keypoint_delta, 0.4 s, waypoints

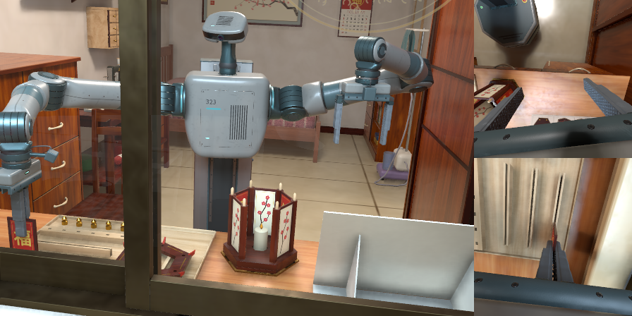R -502 526 1088, 0 100 0, -14 0 -99, 3. L 374 333 1377, 0 100 0, 100 0 5, 128. Base. Camera 655, 1 28 96, 100 -4 0

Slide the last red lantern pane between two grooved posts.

R528427504499500494500500503 L500500500500500500500500500 B500500500
